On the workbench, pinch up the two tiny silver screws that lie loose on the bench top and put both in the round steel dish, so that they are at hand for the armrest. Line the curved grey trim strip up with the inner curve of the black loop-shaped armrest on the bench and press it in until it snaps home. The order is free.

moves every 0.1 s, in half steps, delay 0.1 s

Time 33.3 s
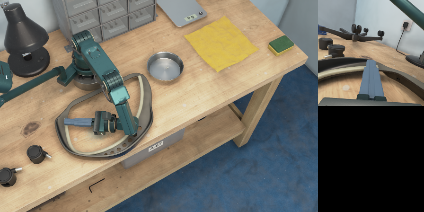C558 R426791410400503504504490599000

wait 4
R498514502
R498516502500502494500
hold
hold
R498516502502500494500
hold
hold
hold
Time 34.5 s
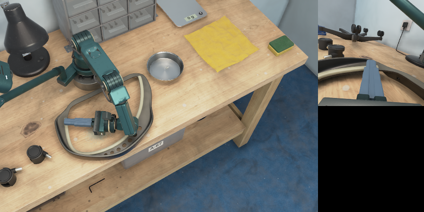C558 R426791410400503504504490599000

hold
R500502500
R504488498501500492519
R512474493501498488500
R521462487503494484500
R535464482502490476500
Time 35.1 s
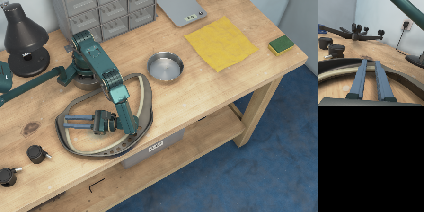C558 R427790409400505504503490599019

R547470477504486470500
R557478474506484466500
R562484472506480462500
R564486472505478460500
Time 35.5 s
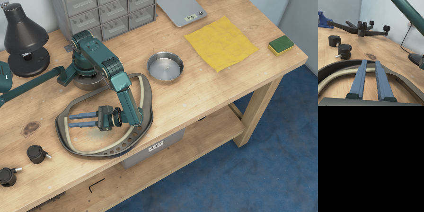C558 R433785406402520498495488599019

R566488472505478460500
R568490472507476459500
R570494472508476461500
R572502471510474463500
